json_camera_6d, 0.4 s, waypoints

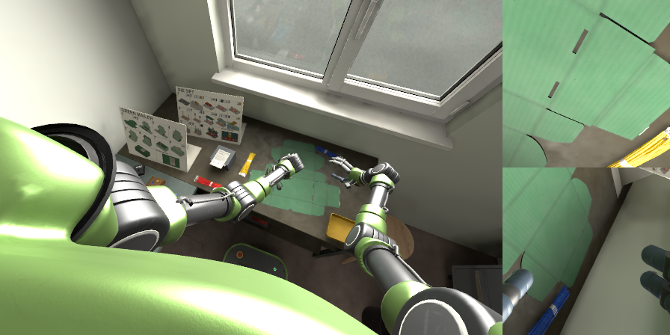R 417 5 939, -61 -33 72, -32 -72 -61, 88, tips 0 -53 145, 12 52 147, -12 52 147. L 110 67 1018, -2 32 95, -98 18 -8, 126, tips 0 103 127, 12 -102 129, -12 -103 129. Base. Head 20 61. Camera 1756, 0 -48 -88
{"right": {"position": [0.417, 0.005, 0.939], "rotation": [-0.723, 0.606, -0.332, -0.324, -0.722, -0.612], "gripper": 0.088, "thumb": [0.000, -0.053, 0.145], "index": [0.012, 0.052, 0.147], "middle": [-0.012, 0.052, 0.147]}, "left": {"position": [0.110, 0.067, 1.018], "rotation": [0.192, 0.933, -0.305, -0.981, 0.175, -0.081], "gripper": 0.126, "thumb": [0.000, 0.103, 0.127], "index": [0.012, -0.102, 0.129], "middle": [-0.012, -0.103, 0.129]}, "base": [0.000, 0.000, 0.000], "head": [0.356, 1.068]}

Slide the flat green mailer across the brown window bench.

{"right": {"position": [0.413, 0.008, 0.934], "rotation": [-0.723, 0.609, -0.327, -0.327, -0.719, -0.614], "gripper": 0.088, "thumb": [0.000, -0.053, 0.146], "index": [0.012, 0.052, 0.147], "middle": [-0.012, 0.052, 0.147]}, "left": {"position": [0.107, 0.069, 1.014], "rotation": [0.192, 0.934, -0.302, -0.981, 0.177, -0.077], "gripper": 0.126, "thumb": [0.000, 0.103, 0.126], "index": [0.012, -0.102, 0.129], "middle": [-0.012, -0.103, 0.128]}, "base": [0.022, -0.006, 0.030], "head": [0.356, 1.068]}
